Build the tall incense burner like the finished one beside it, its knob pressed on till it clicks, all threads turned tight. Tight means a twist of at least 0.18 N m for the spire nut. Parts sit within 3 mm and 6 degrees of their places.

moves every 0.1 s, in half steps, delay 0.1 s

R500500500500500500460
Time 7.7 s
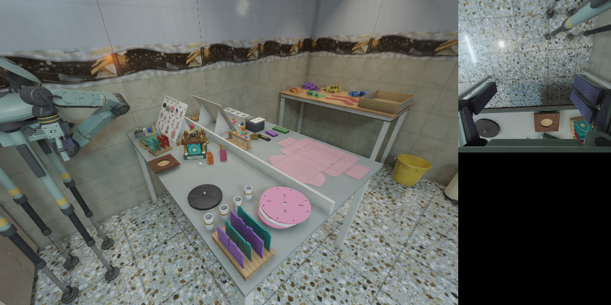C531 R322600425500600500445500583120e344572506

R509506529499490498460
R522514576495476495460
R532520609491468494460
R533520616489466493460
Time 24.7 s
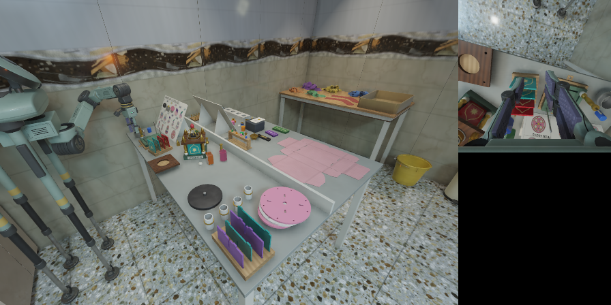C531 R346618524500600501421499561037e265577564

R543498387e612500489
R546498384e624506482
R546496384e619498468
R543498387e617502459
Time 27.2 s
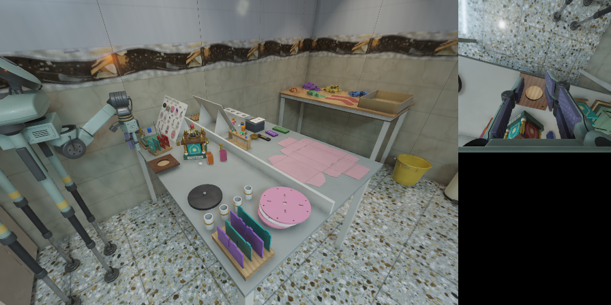C531 R372617468500600500421500561037e324578542

B504480501
B504479500
B504478500
B504477501
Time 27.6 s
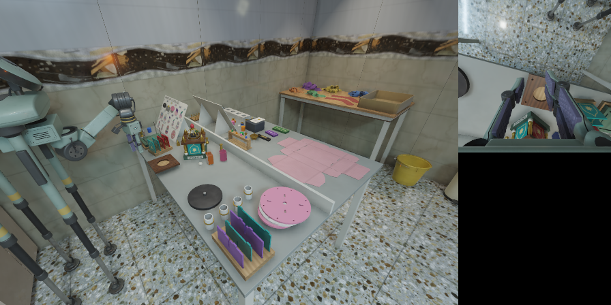C531 R377616462500600500421500561037e330578536

B505475501
B505473501
B505472500
B505471500
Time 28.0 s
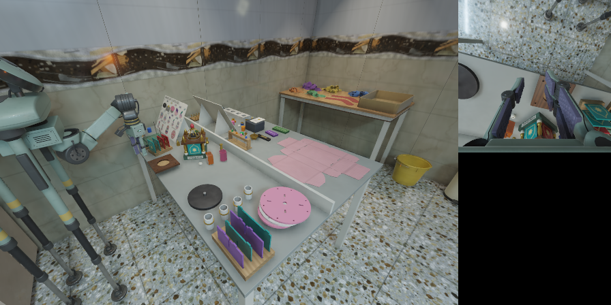C531 R386617454500600500421500561037e338578529

B506470501
B506469501
B506467501
B506467501
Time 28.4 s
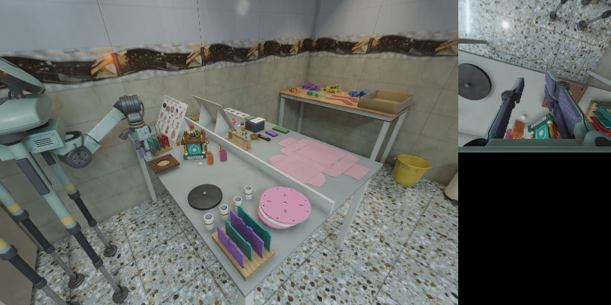C531 R395617444500600500421500561037e347578519

B507465501
B507465501
B507464501
B507462501
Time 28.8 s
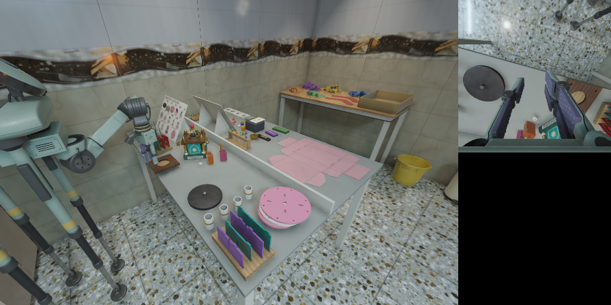C531 R406616434500600500420500560037e357578509

B507461501
B507460501
B508459501
B508459501
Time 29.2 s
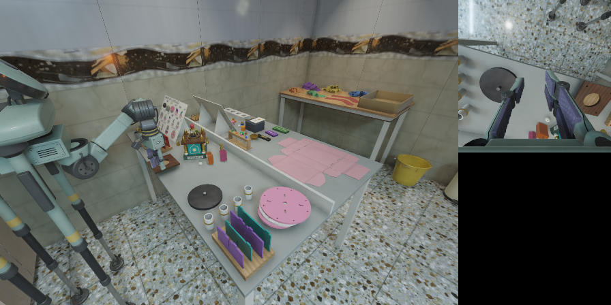C531 R418616422500600500420500560037e369578497

B508458501
B508457501
B508457501
B508457501
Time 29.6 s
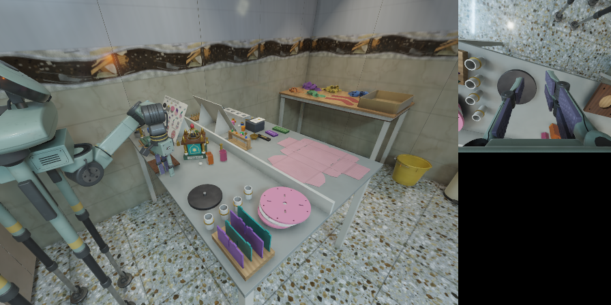C531 R431616409500600500420500560037e382578484

B508457501
B508455501
B509454501
B509454501
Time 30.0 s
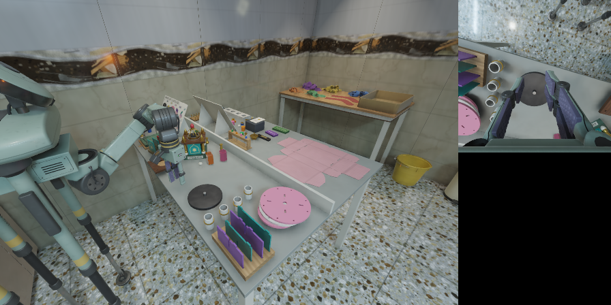C531 R445617395500600500420500560037e395578470

B509453501
B508454501
B509454501
B509454501
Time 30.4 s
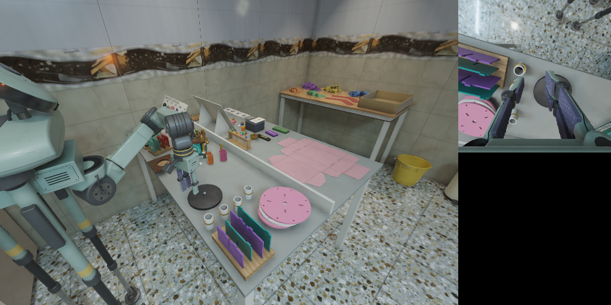C531 R460616381500600500420500559037e410578456

B509453501
B509453501
B509452501
B508454501
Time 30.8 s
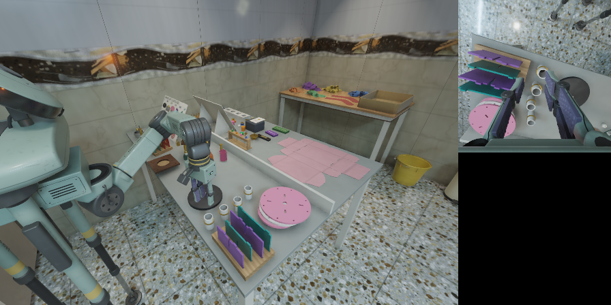C531 R475616367500600500419500559037e424578442

B508453501
B509454501
B509453501
B509453501
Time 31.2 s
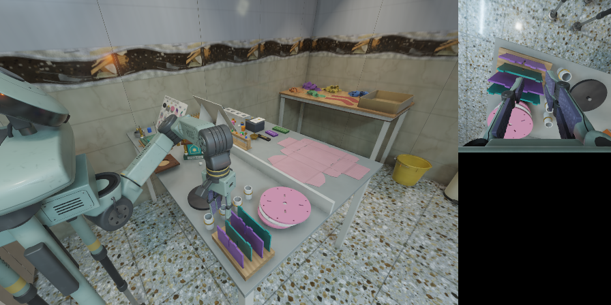C531 R489616353500600500419500559037e439578428

B509453501
B509454501
B508455501
B508455502
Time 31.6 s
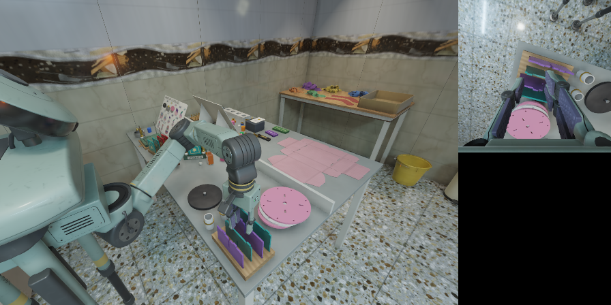C531 R502617341500600500419500559037e453578414

B508456501
B509455501
B509457501
B508457501
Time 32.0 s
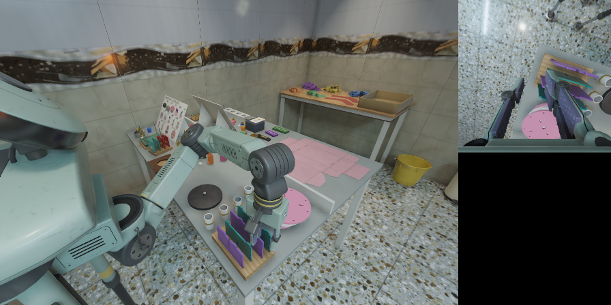C531 R518616326500600500419500558037e467578400

B508458501
B508458501
B508459501
B507460501
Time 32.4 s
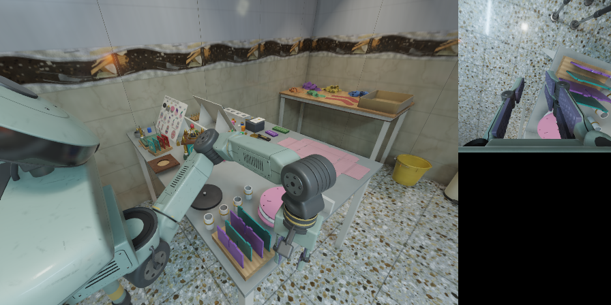C531 R530616315500600500419500558037e481578387

B507461501
B507462501
B507463501
B507463501
